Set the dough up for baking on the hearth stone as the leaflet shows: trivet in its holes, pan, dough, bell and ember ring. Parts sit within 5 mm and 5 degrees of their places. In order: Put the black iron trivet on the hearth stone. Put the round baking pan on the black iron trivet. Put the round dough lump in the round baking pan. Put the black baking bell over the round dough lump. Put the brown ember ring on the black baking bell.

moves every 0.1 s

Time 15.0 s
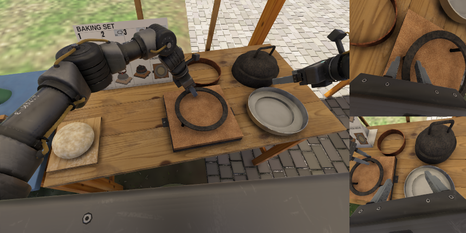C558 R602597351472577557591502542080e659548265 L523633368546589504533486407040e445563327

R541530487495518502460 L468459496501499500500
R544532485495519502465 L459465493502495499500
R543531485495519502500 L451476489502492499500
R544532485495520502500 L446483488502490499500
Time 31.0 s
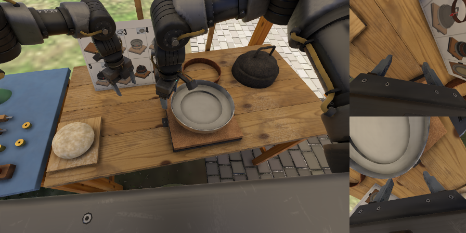C558 R496615342497600506459504409080e556524334 L449627366504600499558499582080e408538323

R485502498497514503500 L508504504498496499500e514498504
R489501498498511503500 L506502503498497499500e511499503
R492501498498508502500 L504501502498498499500
L502501501499498500500
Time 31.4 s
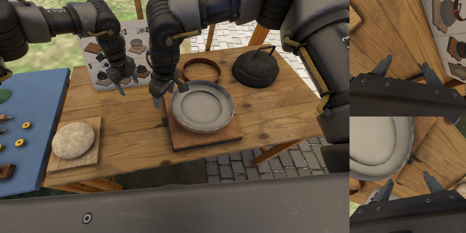C558 R492616341494600504446500416080e553526334 L451628368506600496554500584080e412538324

R498500499
R499500500
R500500500500501500500
hold
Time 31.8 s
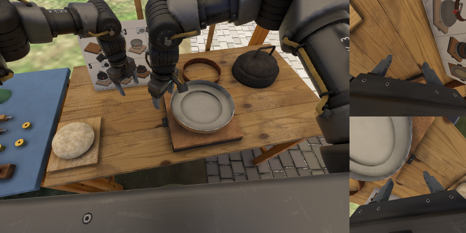C558 R492616341495600504445500416080e553527334 L451628368505600496554501584080e413538324

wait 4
R501500500
hold
hold
hold
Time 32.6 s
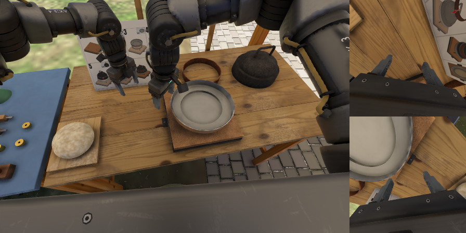C558 R492616341494600504445500416080e553527334 L451628368505600496554501584080e413538324

B500500503
B500500512
B501500525
R498500500500499500500 B501500539
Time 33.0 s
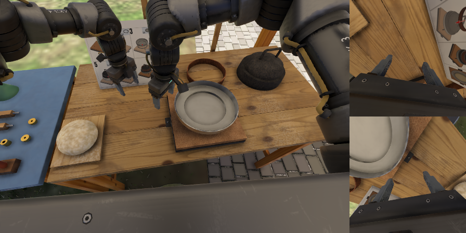C558 R492616342494600504445500416080e554527334 L451628368505600496554501584080e414538325

L497500499 B501500551
B501500561
B502500568
R499499499 B502500574
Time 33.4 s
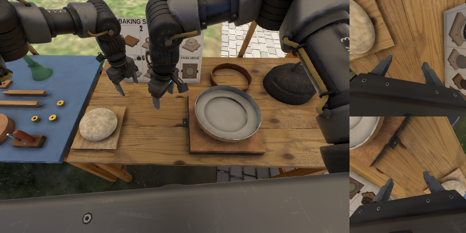C558 R492616342494600504446500416080e553527334 L451628367505600496554501584080e413538324

B502500577
L499500500 B502500578
B502500576
B502500573
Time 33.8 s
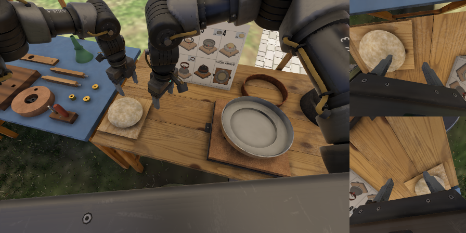C558 R491616341494600504446500416080e556527333 L450628368505600496554501584080e415538326

B501500566
B501500557
B501500546
R502500500 L502499500 B501500534
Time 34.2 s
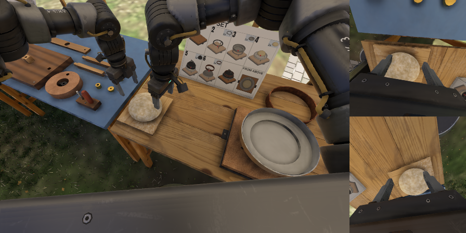C558 R492616342495600504446500416080e555527334 L450628368505600496554500584080e414538325

B501500520
L503500500
R502500500
L502500500
